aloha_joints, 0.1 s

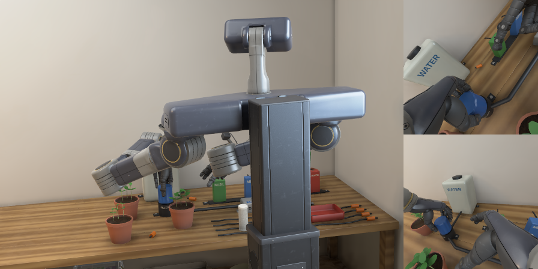R joints -67 74 101 98 -16 -71 -28, 538 36 139, 5 71 -70, 100 -7 0, 96, tips 15 -12 123, 23 106 124, 6 106 125, -9 40 66, -21 39 59. L joints 40 68 -77 76 61 -65 7, 603 181 93, -8 4 -100, -90 43 9, 48, tips 15 -16 124, 21 -78 125, 4 -79 125, -12 -72 122, -28 -74 109. Torso joints 615. Base. Camera -1425 520 754, 95 -23 -21, -25 -97 -5
[0.705, 1.179, -1.336, 1.333, 1.058, -1.135, 0.121, 0.50, 0.015, -0.016, 0.124, 0.021, -0.078, 0.125, 0.004, -0.079, 0.125, -0.012, -0.072, 0.122, -0.028, -0.074, 0.109, -1.177, 1.298, 1.755, 1.718, -0.275, -1.248, -0.480, 1.00, 0.015, -0.012, 0.123, 0.023, 0.106, 0.124, 0.006, 0.106, 0.125, -0.009, 0.040, 0.066, -0.021, 0.039, 0.059, 0.615, 0.000, 0.000, 0.000]

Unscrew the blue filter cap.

[0.653, 1.164, -1.347, 1.395, 0.777, -1.263, 0.681, 0.35, 0.016, -0.029, 0.122, 0.021, -0.070, 0.124, 0.004, -0.075, 0.124, -0.012, -0.072, 0.122, -0.028, -0.074, 0.109, -1.177, 1.298, 1.755, 1.717, -0.275, -1.247, -0.480, 1.00, 0.015, -0.012, 0.123, 0.023, 0.106, 0.124, 0.006, 0.106, 0.125, -0.010, 0.040, 0.066, -0.021, 0.039, 0.059, 0.615, 0.000, 0.000, 0.000]
